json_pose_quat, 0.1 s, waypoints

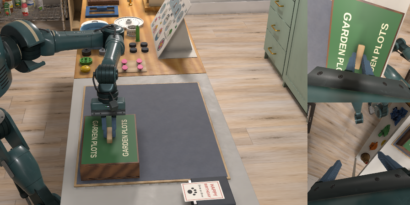R 369 -194 283, 0 0 -100, 0 100 0, 110. L 418 246 88, 12 -13 -98, -72 -69 0, 18. Base. Camera 1337 -640 993, -54 66 -53, 77 64 0
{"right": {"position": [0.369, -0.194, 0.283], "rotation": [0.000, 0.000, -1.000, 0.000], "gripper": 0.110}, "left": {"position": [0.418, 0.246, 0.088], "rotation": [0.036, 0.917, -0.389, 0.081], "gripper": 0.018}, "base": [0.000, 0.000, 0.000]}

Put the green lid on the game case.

{"left": {"position": [0.418, 0.246, 0.085], "rotation": [0.031, 0.917, -0.390, 0.083], "gripper": 0.008}}
